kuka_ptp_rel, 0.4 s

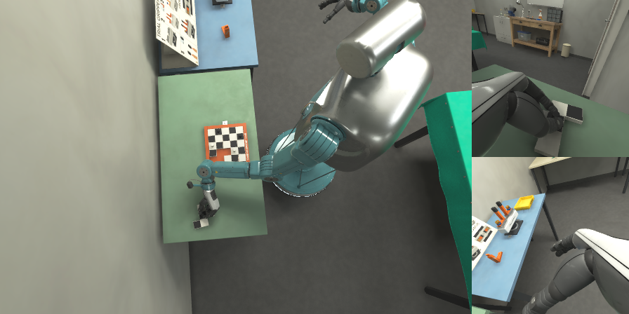R joints -28 18 44 143 51 -76 73, 319 -371 247, 51 63 -59, 54 -77 -35, 96, tips 15 -12 123, 21 106 124, 4 106 125. L joints 14 14 28 63 -49 -91 165, 255 634 27, 7 74 -67, 100 -9 0, 2, tips 15 -33 124, 16 -56 125, 6 -44 72. Torso joints 408. Base. Camera 97 578 1399, 14 -17 -98, -82 -58 -1

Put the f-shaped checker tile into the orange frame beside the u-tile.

L: PTP_REL {A1 -1.38, A2 -0.44, A3 0.45, A4 7.17, A5 -0.08, A6 -3.67, A7 -4.47}
L: GRIP(0.2)
L: SET_thumb({thumb_x -0.2, thumb_y 4.5, thumb_z 1.4})
L: SET_index({index_x -0.8, index_y -3.9, index_z 2.3})
L: SET_middle({middle_x 0.1, middle_y -0.2, middle_z -3.7})
